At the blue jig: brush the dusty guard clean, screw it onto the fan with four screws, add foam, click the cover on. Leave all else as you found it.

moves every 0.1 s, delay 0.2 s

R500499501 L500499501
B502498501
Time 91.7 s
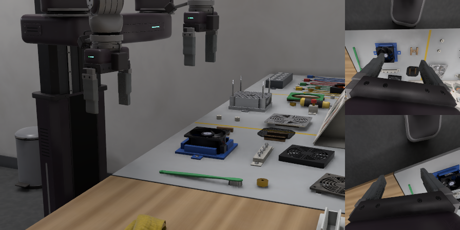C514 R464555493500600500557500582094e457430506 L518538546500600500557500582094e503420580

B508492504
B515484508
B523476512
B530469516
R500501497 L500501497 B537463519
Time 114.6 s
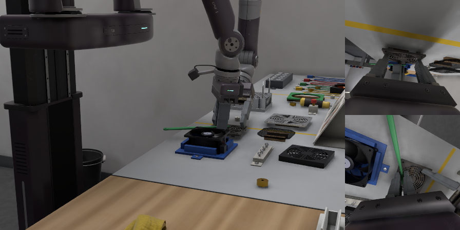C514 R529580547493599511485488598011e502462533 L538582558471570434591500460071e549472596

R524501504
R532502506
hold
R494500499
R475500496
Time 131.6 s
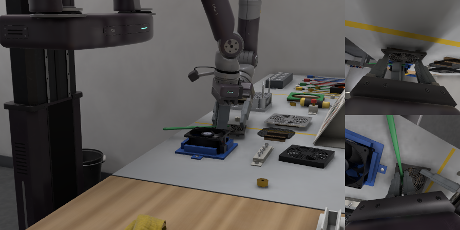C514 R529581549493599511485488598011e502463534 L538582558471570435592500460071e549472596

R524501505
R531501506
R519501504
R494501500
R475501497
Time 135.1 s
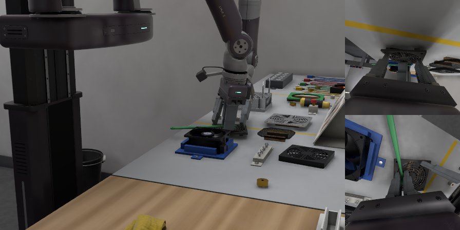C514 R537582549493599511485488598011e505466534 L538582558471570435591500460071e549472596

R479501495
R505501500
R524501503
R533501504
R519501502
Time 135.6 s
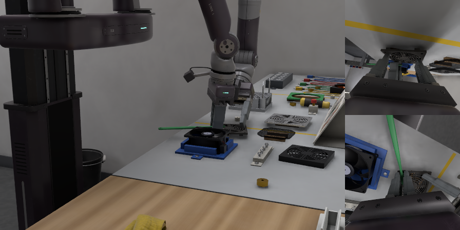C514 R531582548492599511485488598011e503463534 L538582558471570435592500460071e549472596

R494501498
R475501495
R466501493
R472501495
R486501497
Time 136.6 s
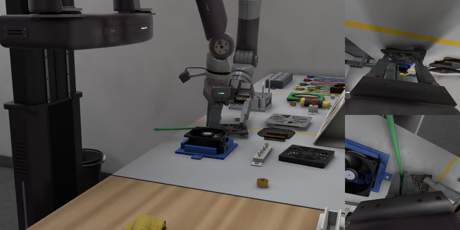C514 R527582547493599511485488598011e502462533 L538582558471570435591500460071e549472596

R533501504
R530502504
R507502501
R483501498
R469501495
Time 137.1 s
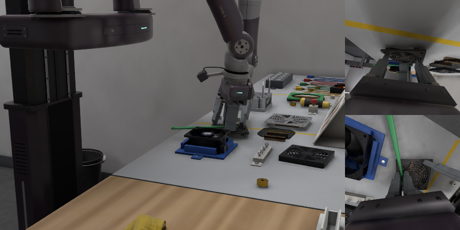C514 R538582548493599511485488598011e505467533 L538582558471570435592500460071e549472596

R470500495
R491500499
R516500504
R530501506
R528502505
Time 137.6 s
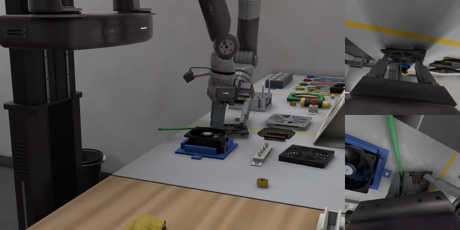C514 R532582547492599511485488598011e504464533 L538582558471570435592500460071e549472596

R506502501
R482502498
R469501496
R469500496
R491500499
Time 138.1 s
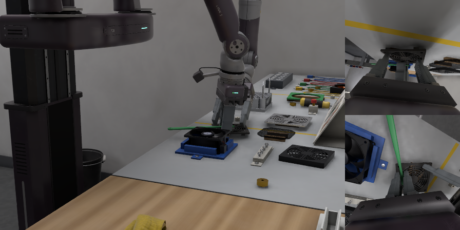C514 R533582548493599511485488598011e504464533 L538582558471570434592500460071e549472596

R516501503
R530501505
R528502505
R506502501
R483502498
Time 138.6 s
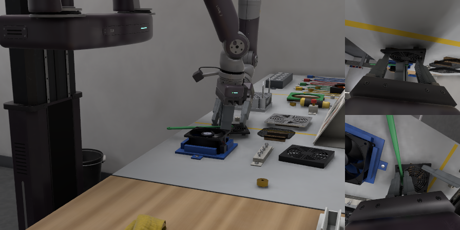C514 R538582549492599511485488598011e505467534 L538582558471570434592500460071e549472596

R469501496
R469500495
R491500499
R516500503
R530501506
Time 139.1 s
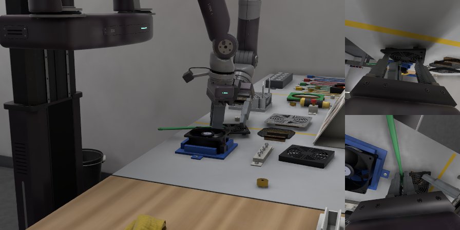C514 R529582548493599511485488598011e503463534 L538582558471570435592500460071e549472596

R528502505
R506502502
R483502498
R469501495
R468500495
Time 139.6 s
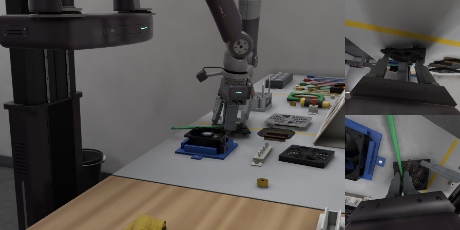C514 R536582549493599511485488598011e504466534 L538582558471570434592501460071e549472596

R491500499
R516500503
R529501506
R528502505
R506502502
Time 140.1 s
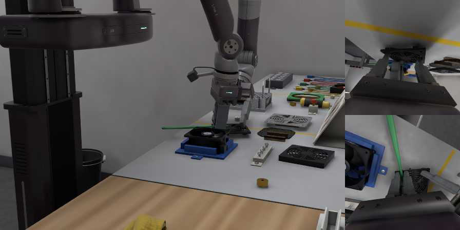C514 R535582550492599511485488598011e504466534 L538582558471570435592500460071e549472596

R483502498
R469501495
R466500495
R478500497
R491500498
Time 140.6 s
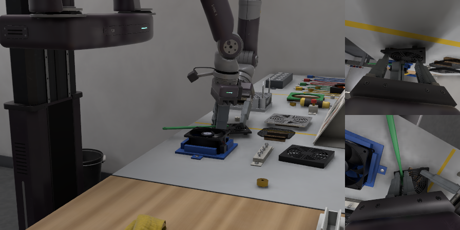C514 R529582549493599511485488598011e502463534 L538582558471570435592500460071e549472596

hold
hold
R500480494500501500500
R500463486500503500500
R501470469499506500500
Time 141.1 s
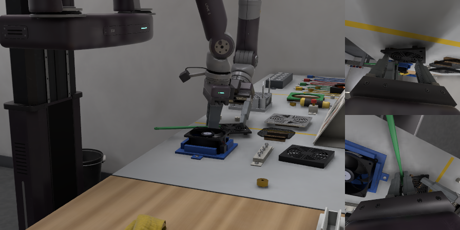C514 R527579548493599511485488598011e501460534 L538582558471570434592500460071e549472596

R501488454498509500500
R501497446497510499500
R501500444497511499500 L499505499
R501500444497511499500 L499497500
R500499444497511499500 L499489501502500498460
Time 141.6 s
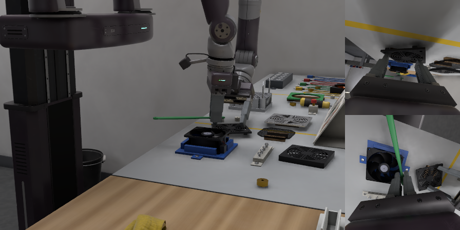C514 R528571525496599510501490600011e500451518 L538582558471570435592500460071e549472596

R500499444497511499500 L500484506507500496460
R500499444497511499500 L500485513512500494460
R500499443496511499500 L500489517516500493469
R500500444496511499500 L500492518517500493500
R500500444497512500500 L500494518518500492500
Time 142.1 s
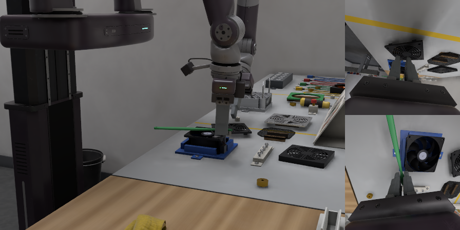C514 R528571495498600506520494598011e499452499 L538576563477581447592500460000e547459594

R501500444497512500500 L501494518518500492500
R500501444496511500500 L501493519518500492500
R500505447496510499500 L501493519518499492500
R500521462497507499500 L501494518518492494500
R499536480498504500500 L500496515516484496500
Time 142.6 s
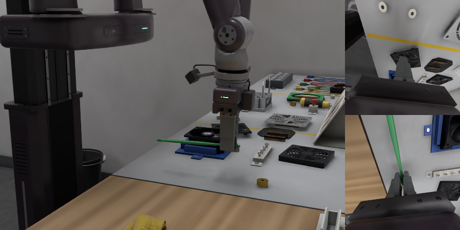C514 R529572466499600502540499592011e496457483 L540573573490596475592499460000e541447588

R499533492 L499499509512475498500e491496487
R500520498499501499519 L498501504507467499500
L498502502504463499500
R499499501 L498502500503463500500
R499481501 L498502499502463500500
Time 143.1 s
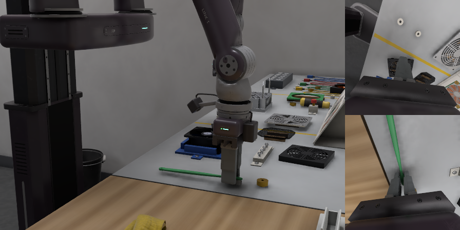C514 R529586461499600500543500590030e497469479 L540572577501600493600500508000e535444582

R500466503500499500470 L498503498501463500500
R503466516500497500500 L498503498501462501500
R505475531500494500500 L498502499501463501500
R506486543500492500500 L498502499501464501500
R507494550501490500500 L498503499500463501500
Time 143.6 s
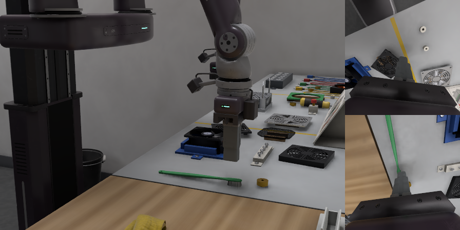C514 R530573467500600500539500592000e496457484 L539574575503600498571500570000e533446578

R507499552501490501500 L498503498500463501500
R508500552500490500500 L498503497500463502500
R507500552500490500500 L498502497500463502500
R507499552501490500500e503500519 L498502498500466501500e503503497
R508499552501490500500e506502534 L499501499499479500500
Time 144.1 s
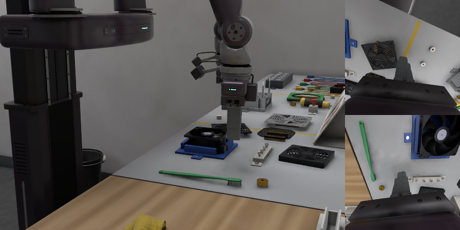C514 R535571494500600499522501598000e501454502 L538575574501600500510500600000e533447576

R508500553500490500500 L499500499499493500500
R508500553501489500500 L499499500500499500500
R508499552501489500500
R507499551501490500500
R507500550501491500500
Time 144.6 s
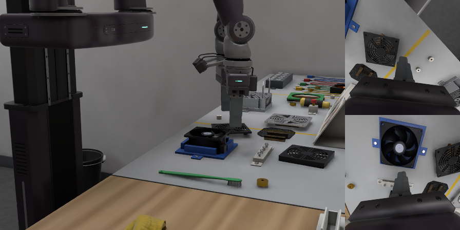C514 R539571522499600499503501600000e503455520 L538576574500600500490500600000e534448575

R506505540501492499500
R504510528501494499500
R501508514
hold
hold
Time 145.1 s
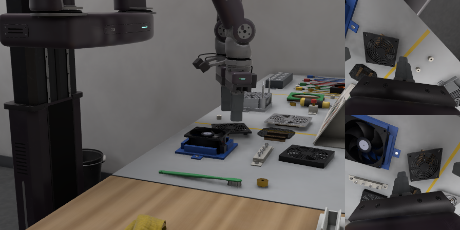C514 R542574540500600500491500600000e503459532 L538576574500600500491500600000e534448575

hold
hold
hold
hold
R499512501500501500500 L500513497500501500500
R499525502500502500500 L501526495500502500500
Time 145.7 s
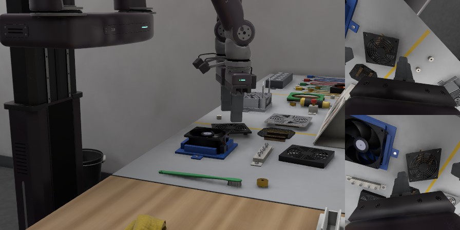C514 R542574540500600500491500600000e503459532 L538576574500600500491500600000e534448575

R499526502 L500526496
R499518502 L500517497
R498508503 L499508497
R497501504 L498502496
R499498505 L499499495
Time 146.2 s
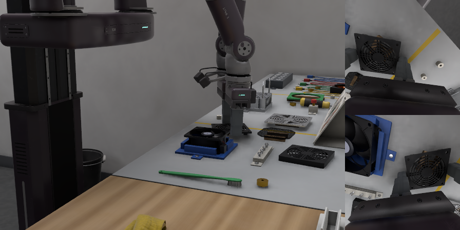C514 R542585542499600500493500600000e505469533 L539587572500600500492500600000e536458572

R499499504 L500498495
R500499504 L501498495
R500497504 L501496495
R500485504 L501485495
R499472504 L501472495
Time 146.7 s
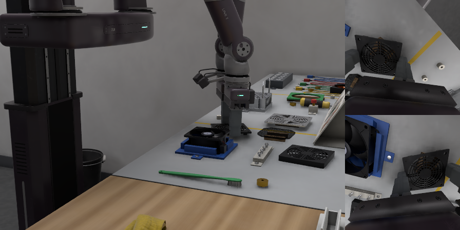C514 R542585542499600499492501600000e505469534 L538586571500600501492499600000e536458571

R498466502501501500500 L501466494499501499500
R496467499501502500500 L500467491499503499500
R490474487502506500500 L497474479499507500500
R483484474502511500500 L494483466499511500500
R479492466501514500500 L493491457499513499500
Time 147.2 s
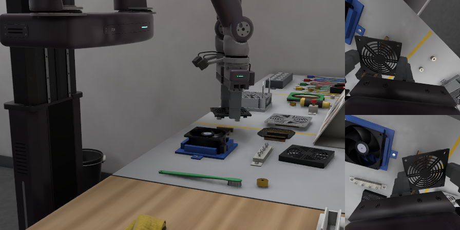C514 R540570539500600499496501600000e502455532 L537572569499600500497500600000e531444571

R477496464501514500500 L493495455500514499500
R476497464501514500500 L492496454499515499500
R476498465501515500500 L491497454498515498500
R477498465501515501500 L489498454498515499500
R478499466501514501500 L490499454498514499500
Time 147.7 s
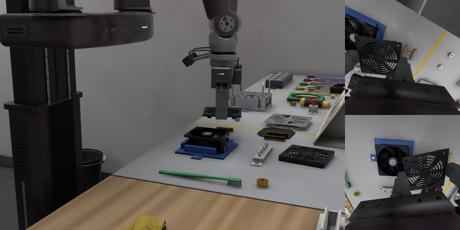C514 R528568519500600500522500598000e498448519 L533570548499600502521499598000e521444557

R481503471501512501500 L490502459498512499500
R485505478500509500500 L492505467497510499500
R492503490500505500500 L495503479497506499500
R499500499
R502499503501501500500 L499498495
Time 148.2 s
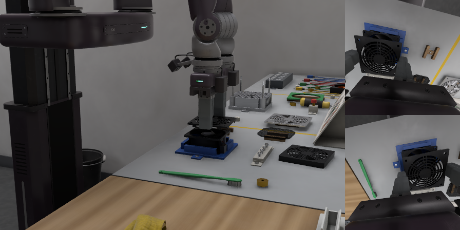C514 R519570504500600499539501592000e496447508 L529572532500600502539498592000e514448548

hold
hold
hold
hold
hold
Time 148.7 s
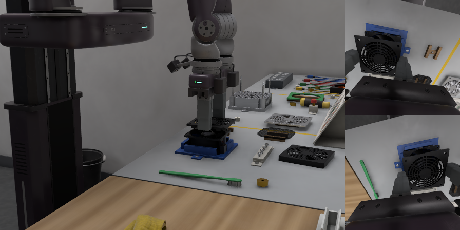C514 R519570504499600499540501592000e496447508 L529572532500600502540498592000e514448548

hold
R499501506500500501500 L497502497497501501500
R496504507500501502500 L495506499497502503500
R496506507500501503500 L495508499497502503500
R498506506500501502500 L496508498497501502500
R500505505 L498506496
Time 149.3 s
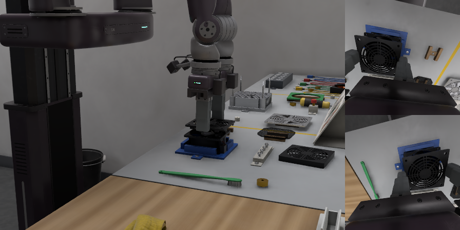C514 R517572505497600498541503591000e497449509 L528574532497600500541501591000e516450548

R501504504 L499504496
R502504503 L499503495
R501503503 L499502495
R500501503 L498500495
R499500503 L497499495
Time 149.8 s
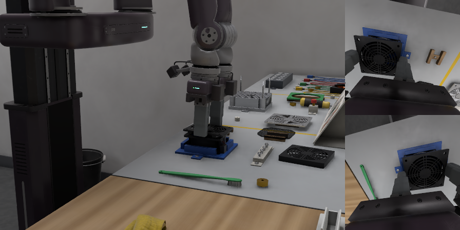C514 R516575506495600497541505591000e498451510 L527578533496600500541502591000e516453547

L497498495
R501500503502500499500 L498498495499500499500
R502500503502500497500 L499499495500500498500
R502501503502500496500 L500499495500500497500
R502501503
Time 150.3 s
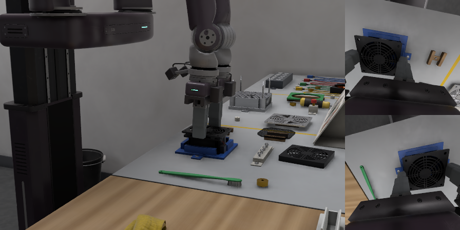C514 R516576505496600498541504591000e498452509 L526578532497600500541501591000e516453546

R502501504502500497500 L499499496499501498500
R503500504 L500499496
hold
L499499496
hold
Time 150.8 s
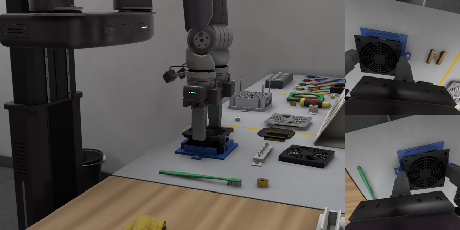C514 R516577505499600499541501591000e498452508 L527579532500600502542499591000e515453546

R502499504
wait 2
R501499499 L501499500
R499497496501500499517 L503496504
R500484495 L503483507
R507473496 L503470509499500500540
R525480495 L509473524500500500540
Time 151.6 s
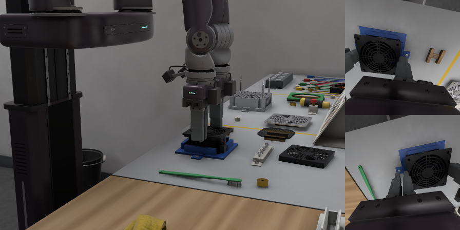C514 R516574503500600500541500591017e497450507 L528576533500600500542500591000e515450547

R541494491 L518484538500499500536
R551503489 L529492543
R553505488500499500500 L536495542
R552506488 L538495541501499500500
R547508489 L537495541
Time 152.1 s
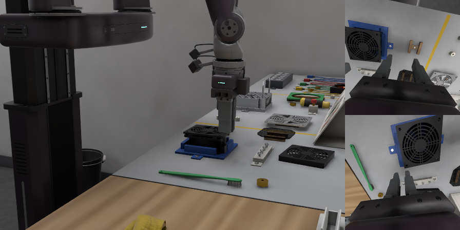C514 R537571499499600500541500591017e501454505 L539567551500600499541501591055e524441562

R530517493 L537495541
R513524497 L538495540501499500500
R503518499 L538495540501498500500
L538495541
L537495541501499499500
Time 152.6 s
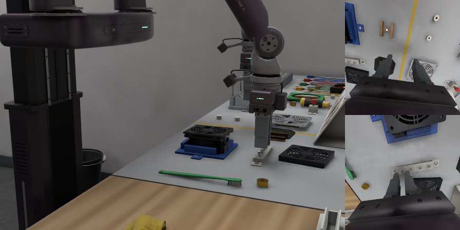C514 R551579495499600500540500592017e507468503 L560565571499600499539501592055e535442580

L537494540501499499500
L538495540
L536495537501499499500
L522497524
L507498510
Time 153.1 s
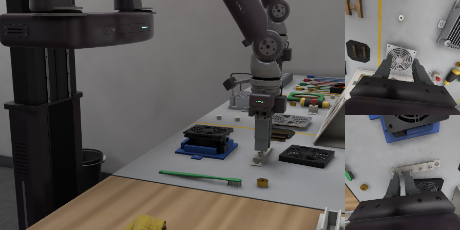C514 R551579495500600500540500592017e507468503 L580563592500600499538501593055e541446596

hold
hold
L499499499
hold
hold
